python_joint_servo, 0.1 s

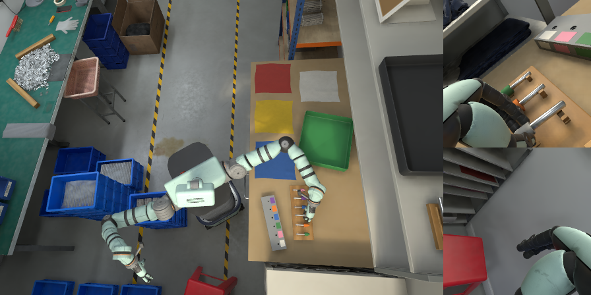R joints 143 136 -82 127 138 -109 58, 378 -423 197, 0 0 -100, 100 0 0, 81, tips 13 -10 103, 18 89 104, 3 90 105. L joints 61 111 -50 94 -55 58 127, 535 438 40, -5 -17 -98, -86 50 -4, 9, tips 13 -29 104, 17 -50 106, 3 -51 105. Torso joints 91. Base. Camera 565 115 1592, -38 7 -92, 47 87 -13
right.servo_j([2.493, 2.377, -1.428, 2.221, 2.410, -1.896, 1.012])
right.gripper.move(0.081)
right.move_thumb(0.013, -0.010, 0.103)
right.move_index(0.018, 0.089, 0.104)
right.move_middle(0.003, 0.090, 0.105)
left.servo_j([1.060, 1.930, -0.880, 1.640, -0.968, 1.013, 2.222])
left.gripper.move(0.009)
left.move_thumb(0.013, -0.029, 0.104)
left.move_index(0.017, -0.050, 0.106)
left.move_middle(0.003, -0.051, 0.105)
torso.move(0.091)
base.move(0.000, 0.000, 0.000)

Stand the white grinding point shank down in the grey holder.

left.servo_j([1.071, 1.936, -0.868, 1.634, -0.979, 1.040, 2.228])
left.gripper.move(0.000)
left.move_thumb(0.014, -0.042, 0.100)
left.move_index(0.017, -0.042, 0.103)
left.move_middle(0.003, -0.048, 0.104)
